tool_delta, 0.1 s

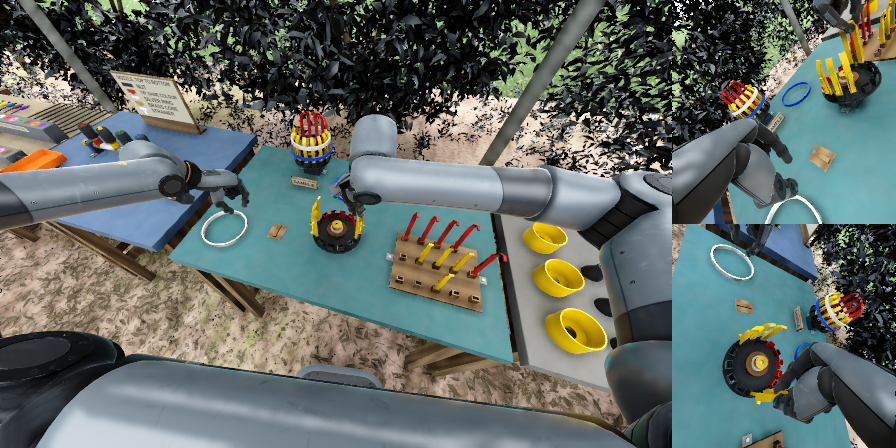R 55 426 370, 30 94 -17, -47 30 83, 0, tips 17 38 123, 24 53 125, 6 45 63, -14 43 56. L -278 464 421, 0 100 -1, -64 0 -77, 10, tips 17 -27 124, 25 -65 125, 6 -44 75, -13 -40 66. Base. Camera 617, 0 79 61, 100 0 0

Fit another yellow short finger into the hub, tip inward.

R501501505500500500501t503509497i499491496m500500500r500500500 L500500500t500500500i500500500m500500500r500500500 B500500500
